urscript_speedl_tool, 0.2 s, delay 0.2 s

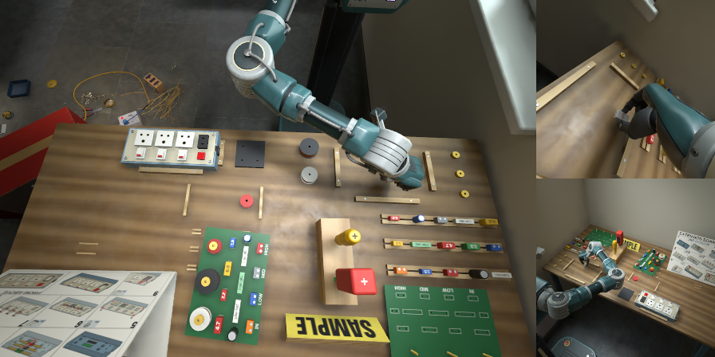R 330 621 219, 0 100 -1, 100 0 5, 4, tips 15 34 124, 16 61 125, 6 44 64, -9 41 57, -21 40 52. Base. Camera 667, 0 95 33, 100 -1 0

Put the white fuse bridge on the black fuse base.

speedl(in_tool([0.060, -0.248, -0.056, -0.01, -0.01, 0.06]), a=5)
rq_move(255)
set_thumb([0.000, 0.000, 0.000])
set_index([0.000, 0.000, 0.000])
set_middle([0.000, 0.000, 0.000])
set_ring([0.000, 0.000, 0.000])
set_little([0.000, 0.000, 0.000])
set_base([0.000, 0.000, 0.00])
